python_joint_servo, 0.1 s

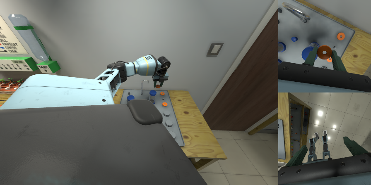R joints 106 39 -56 131 -71 115 -85, 325 -168 348, 0 0 -100, 0 -100 0, 110. L joints 88 67 -66 72 -109 88 -102, 514 592 165, 5 17 -98, 96 -28 0, 42. Torso joints 460. Base. Head 66 39. Camera 114 78 608, 32 71 -63, 91 -41 0
right.servo_j([1.843, 0.685, -0.980, 2.279, -1.243, 2.012, -1.489])
right.gripper.move(0.110)
left.servo_j([1.534, 1.163, -1.160, 1.258, -1.903, 1.538, -1.785])
left.gripper.move(0.042)
torso.move(0.460)
base.move(0.000, 0.000, 0.000)
head.move(1.151, 0.686)

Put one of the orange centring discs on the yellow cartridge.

left.servo_j([1.494, 1.316, -1.136, 1.397, -1.850, 1.558, -1.680])
left.gripper.move(0.037)
